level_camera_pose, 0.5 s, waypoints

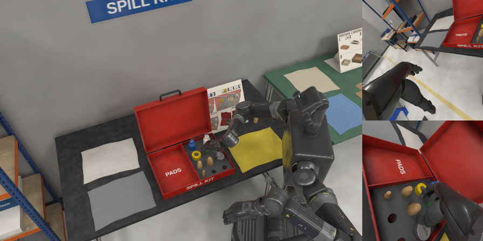R 96 1386 1062, -1 100 1, -86 -1 50, 48, tips 15 15 124, 24 78 125, 7 78 125, -10 40 66, -21 39 60. L 183 1148 562, 0 100 0, 98 0 -19, 96, tips 15 12 123, 21 -106 124, 4 -106 125, -13 -107 122, -28 -104 102. Base. Camera 1484, -4 71 70, 100 5 0
R524846515499600501414499550048t500500500i500500500m500500500r500500500l500500500 L546787390500600500598500481096t500500500i500500500m500500500r500500500l500500500 B500500500

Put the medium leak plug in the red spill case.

R524844515499600500414499550048t500501500i500499500
